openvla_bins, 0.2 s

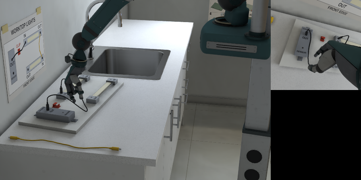R -242 33 1823, 29 95 -8, -64 25 72, 23, tips 15 20 124, 15 72 126, 6 44 75. Base. Camera 818, 0 -93 -38

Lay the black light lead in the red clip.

128 128 128 128 128 128 41 128 131 128 128 126 128 128 128 127 128 128 128
